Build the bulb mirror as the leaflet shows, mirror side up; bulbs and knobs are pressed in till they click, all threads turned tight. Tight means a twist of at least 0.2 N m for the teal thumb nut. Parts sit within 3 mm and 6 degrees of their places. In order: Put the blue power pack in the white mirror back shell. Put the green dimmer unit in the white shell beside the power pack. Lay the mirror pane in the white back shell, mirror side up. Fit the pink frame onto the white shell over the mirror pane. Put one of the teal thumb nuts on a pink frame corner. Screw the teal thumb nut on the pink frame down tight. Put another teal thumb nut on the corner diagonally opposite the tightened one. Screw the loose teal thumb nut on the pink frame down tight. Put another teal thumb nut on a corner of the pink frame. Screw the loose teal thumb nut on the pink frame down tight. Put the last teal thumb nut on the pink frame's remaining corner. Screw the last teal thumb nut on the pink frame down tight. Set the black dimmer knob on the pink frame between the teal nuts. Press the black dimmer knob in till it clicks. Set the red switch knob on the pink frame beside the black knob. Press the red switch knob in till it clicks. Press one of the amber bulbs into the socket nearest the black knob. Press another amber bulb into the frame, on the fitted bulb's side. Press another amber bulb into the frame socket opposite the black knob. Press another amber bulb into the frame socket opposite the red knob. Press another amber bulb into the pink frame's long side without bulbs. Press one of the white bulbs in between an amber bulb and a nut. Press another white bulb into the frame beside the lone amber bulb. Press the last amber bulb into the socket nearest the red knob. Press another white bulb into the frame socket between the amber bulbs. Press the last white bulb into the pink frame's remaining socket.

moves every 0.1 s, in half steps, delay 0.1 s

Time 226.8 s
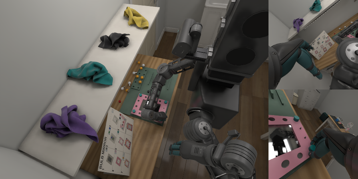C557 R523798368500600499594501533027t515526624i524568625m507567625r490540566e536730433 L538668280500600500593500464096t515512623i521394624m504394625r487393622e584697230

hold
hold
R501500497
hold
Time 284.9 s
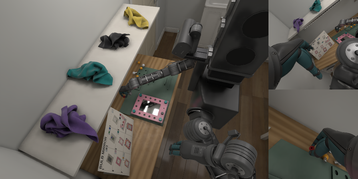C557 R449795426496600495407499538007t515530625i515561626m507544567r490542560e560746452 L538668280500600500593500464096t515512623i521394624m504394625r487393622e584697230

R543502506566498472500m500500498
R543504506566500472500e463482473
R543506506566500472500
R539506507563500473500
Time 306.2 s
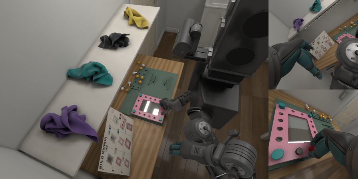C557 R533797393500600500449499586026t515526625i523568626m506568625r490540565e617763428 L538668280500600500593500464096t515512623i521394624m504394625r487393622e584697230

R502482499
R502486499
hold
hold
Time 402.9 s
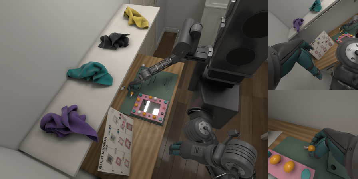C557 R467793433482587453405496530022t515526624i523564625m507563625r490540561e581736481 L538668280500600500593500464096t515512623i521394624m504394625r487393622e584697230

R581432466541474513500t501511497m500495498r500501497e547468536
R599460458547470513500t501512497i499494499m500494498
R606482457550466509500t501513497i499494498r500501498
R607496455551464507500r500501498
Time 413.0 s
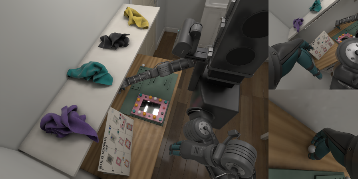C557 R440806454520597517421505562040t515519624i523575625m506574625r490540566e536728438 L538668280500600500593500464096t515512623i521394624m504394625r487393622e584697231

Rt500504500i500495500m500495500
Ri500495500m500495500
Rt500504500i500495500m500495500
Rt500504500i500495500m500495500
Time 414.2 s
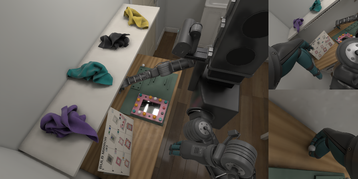C557 R440805454519597516419506559022t515528624i524564625m506564625r490541562e537729439 L538668280500600500593500464096t515512623i521394624m504394625r487393622e584697231

R520482497485446499500r500500497
R523492494483436500500
R523496494484432502500r500501497
R523496494484432504500
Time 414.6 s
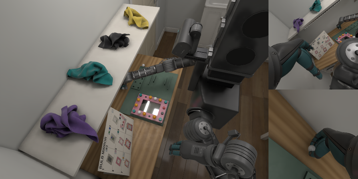C557 R444802453513598513403510521022t515528624i524564625m506564625r490541559e548735453 L538668280500600500593500464096t515512623i521394624m504394625r487393622e584697231

R523496494484432504500
R523496494487432505500r500501499e524492542
R521496494488432507500
R521496494489432506500
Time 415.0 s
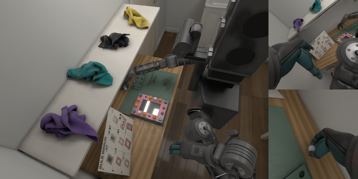C557 R448802451507599509403509478022t515528624i524564625m506564625r490542557e556736463 L538668280500600500593500464096t515512623i521394624m504394625r487393622e584697231

R521496492489432506500
R521496492492432507500
R523496494495432508500
R523498494495430508500
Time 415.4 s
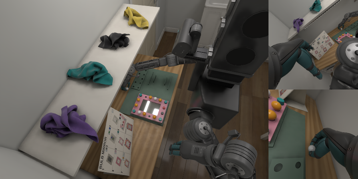C557 R452801450499600505425502434022t515528624i524564625m506564625r490542556e557734466 L538668280500600500593500464096t515512623i521394624m504394625r487393622e584697230

R523496492497430510500
R521496492497432510500
R523498494500432511500
R523496494502432512500
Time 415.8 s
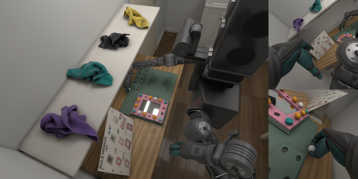C557 R458800448490600499472496404021t515528624i524564625m506564625r490542556e552732464 L538668280500600500593500464096t515512623i521394624m504394625r487393622e584697230

R523498494504432511500
R523498494504432511500
R523498494505434513500
R523498494505434515500t502513496r500501499
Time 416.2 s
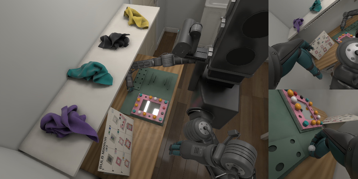C557 R462800446483598494521498402022t515528624i524564625m506564625r490542556e546728460 L538668280500600500593500464096t515512623i521394624m504394625r487393622e584697230

R523502494507434514500
R517506494507444514500
R511518496505468509500
R506524500
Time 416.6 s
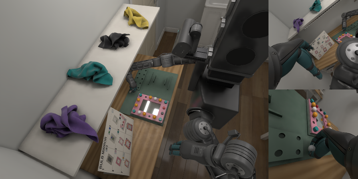C557 R466800445476597490557506418022t516527624i524564625m506564625r490543555e544727459 L538668280500600500593500464096t515512623i521394624m504394625r487393622e584697230

hold
hold
Rt501512497
R500502500t501505499i499497499m500497499
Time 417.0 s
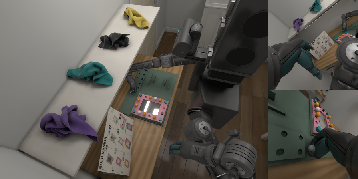C557 R467803445476596490561507421022t516527624i524564625m506564625r490543555e543727458 L538668280500600500593500464096t515512623i521394624m504394625r487393622e584697230

Rt500499500i500501500m500501500
Rt500498500i500503500m500503500
Rt500496500i500505500m500505500
Rt500491500i500510500m500511500r500499503
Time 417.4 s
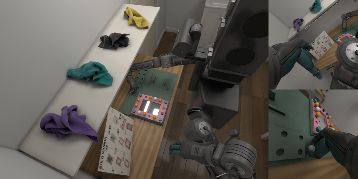C557 R467803445475596490561507421026t515525624i524566625m506566625r490543555e543727457 L538668280500600500593500464096t515512623i521394624m504394625r487393622e584697230

Rm500509500r500499505
Rt500496500m500505500r500499505
Rr500499505
Rr500499505
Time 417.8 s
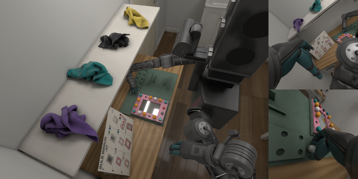C557 R467803445476596490561507421043t515518624i524575625m506575625r490542560e543727457 L538668280500600500593500464096t515512623i521394624m504394625r487393622e584697230

Rr500499504
Rr500499503
hold
hold
R501490502496512499500
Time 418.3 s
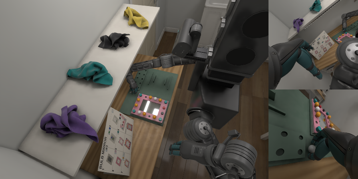C557 R467803445476596490561507421042t515518624i524575625m506575625r490540566e543727457 L538668280500600500593500464096t515512623i521394624m504394625r487393622e584697230

R505476502489530498500e538512541
R509474507480548499500
R509484507476560498500
R508490504473566497500
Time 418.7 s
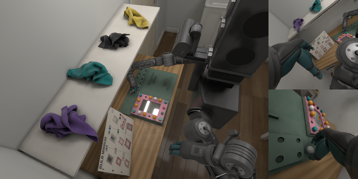C557 R467800445475596489549503413042t515518624i524575625m506575625r490540566e550730464 L538668280500600500593500464096t515512623i521394624m504394625r487393622e584697230

R506492504471566498500
R506492506471564498500
R506494506471564496500
R506496504470564494500
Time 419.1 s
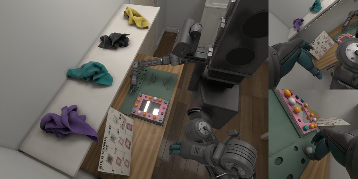C557 R468797446469594483498482402042t515518624i524575625m506575625r490540566e566738470 L538668280500600500593500464096t515512623i521394624m504394625r487393622e584697230

R506498504468562495500
R506498504468562493500e571526502
R506500504468562493500
R506500504467562491500
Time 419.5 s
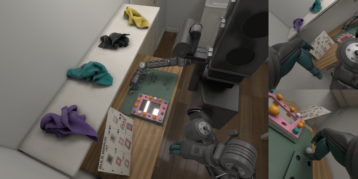C557 R469796447465591478454462420042t515518624i524575625m506575625r490540566e582745471 L538668280500600500593500464096t515512623i521394624m504394625r487393622e584697230

R508502504467560491500
R506502504466560489500
R506504504464560488500
R505504502464558488500
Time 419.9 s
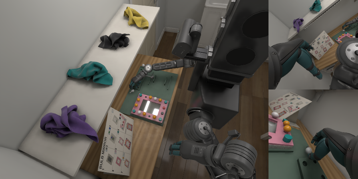C557 R470796448460588473426452453042t515518624i524575625m506575625r490540566e594749470 L538668280500600500593500464096t515512623i521394624m504394625r487393622e584697230

R505504502465554487500e537518474
R504504501465554487500e536540434
R504506499463556486500
R505508502460556485500
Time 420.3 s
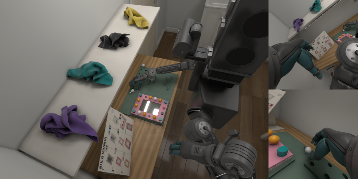C557 R471797448456584468411455505042t515518624i524575625m506575625r490540566e602753464 L538668280500600500593500464096t515512623i521394624m504394625r487393622e584697230

R505510507460556483500
R506512506461556480500e495536370
R508512504460556478500e489520400
R506508506468544482500e489510436
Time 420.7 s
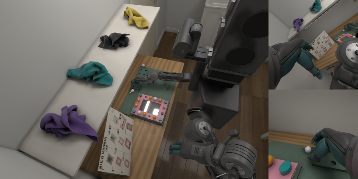C557 R472798449451579463418473551042t515518624i524575625m506575625r490540566e604763437 L538668280500600500593500464096t515512623i521394624m504394625r487393622e584697230

R503506501482522492500e492504467
R498502501495506498500
hold
hold
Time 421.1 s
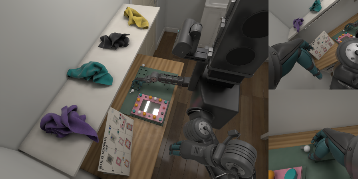C557 R473800450449577461429488569042t515518624i524575625m506575625r490540566e603765428 L538668280500600500593500464096t515512623i521394624m504394625r487393622e584697230

hold
R486506490502496499500e490498520
R470512483502494499500e479496537
R469516484e479494537
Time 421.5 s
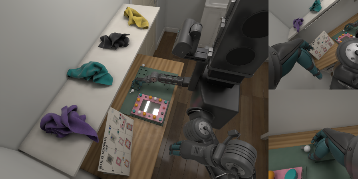C557 R473800449449577461429488569042t515518624i524575625m506575625r490540566e602764430 L538668280500600500593500464096t515512623i521394624m504394625r487393622e584697230

R480518486500498500500e484496527
R493512492
R497504497
hold
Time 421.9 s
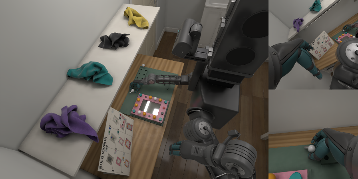C557 R467803446451577460427488567042t515518624i524575625m506575625r490540566e599764435 L538668280500600500593500464096t515512623i521394624m504394625r487393622e584697230

hold
Rt500504500i500496500m500495500
hold
Rt500504500i500496500m500495500
Rt499504500i500496500m500495500
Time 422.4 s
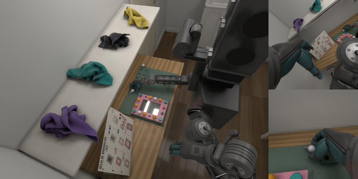C557 R467803446451577460427488567036t516521624i524572625m506572625r490540566e599764435 L538668280500600500593500464096t515512623i521394624m504394625r487393622e584697230

Ri500496500m500495500
Rt500503500i500496500m500495500
Rt500503500i500496500m500495500
Rt500504500i500496500m500495500
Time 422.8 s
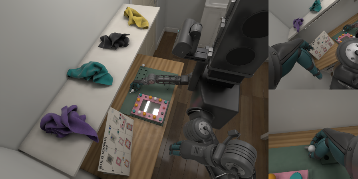C557 R467803446451577460427488567027t515524624i524568625m506566625r490540566e599764435 L538668280500600500593500464096t515512623i521394624m504394625r487393622e584697230

Ri500496500m500497500
Rt500499500i500496500m500500499
Rt500503500i500499500m500497499
Rt501509498i499498499m500495498r500500499
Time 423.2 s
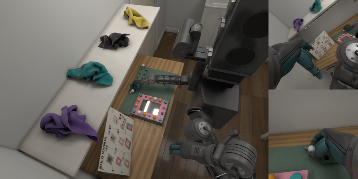C557 R467803446451577460427488567023t515525624i524564625m506563626r490540566e599764435 L538668280500600500593500464096t515512623i521394624m504394625r487393622e584697230

Rt501512497i499497499m500494498r500500497
hold
R502496499i499495499m499494498r500500497
R504472492504496501500r500500497e510496522
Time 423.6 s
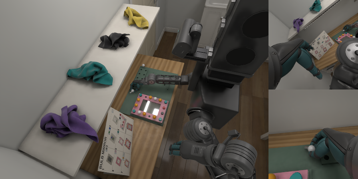C557 R467803446451577460427488567021t515527624i524564625m507563625r490540563e599764435 L538668280500600500593500464096t515512623i521394624m504394625r487393622e584697230

R511446477513490500500e519494529
R523432447530478502500m500494498r500500497e530496512
R539434414544466503500e538500499
R546442398551458501500t500512498r500501497e537498508
